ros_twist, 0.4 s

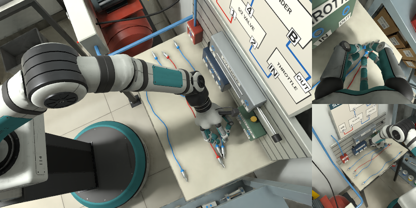R 724 -87 57, 26 -64 -72, -97 -15 -21, 26, tips 0 -21 147, 20 -6 147, 13 17 147, -12 17 147, -20 -6 147. Camera 594 -171 884, -8 31 -95, 96 -23 -16

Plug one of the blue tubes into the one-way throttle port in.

twist: {linear: {x: -0.033, y: -0.044, z: -0.041}, angular: {x: 0.00, y: 0.00, z: -0.34}}
gripper: {position: 0.025}
thumb: {thumb_x: 0.000, thumb_y: 0.000, thumb_z: 0.000}
index: {index_x: 0.000, index_y: 0.000, index_z: 0.000}
middle: {middle_x: 0.000, middle_y: 0.000, middle_z: 0.000}
ring: {ring_x: 0.000, ring_y: 0.000, ring_z: 0.000}
little: {little_x: 0.000, little_y: 0.000, little_z: 0.000}
